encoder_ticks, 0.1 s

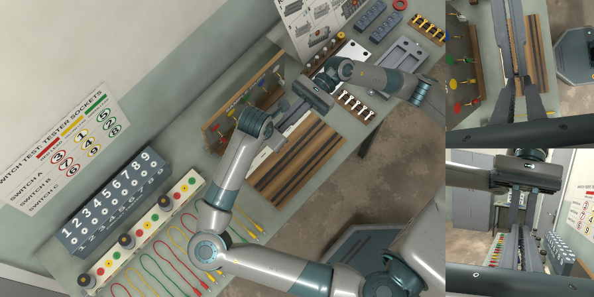R joints 43 26 -34 109 -72 52 138, 569 51 355, 0 100 0, 100 0 0, 6. L joints 87 32 -65 106 98 -98 -14, 569 79 316, -1 -27 -96, -100 0 1, 16. Torso joints 749. Base. Camera 185 508 1813, 30 -19 -94, -71 -70 -8
2542,2339,1659,3290,1227,2635,3617,6,3033,2408,1305,3256,3162,938,1886,16,749,0,0,2048

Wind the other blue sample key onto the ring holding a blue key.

2544,2339,1659,3292,1226,2635,3621,0,3129,2342,1196,3214,3173,871,1918,16,747,0,0,2048
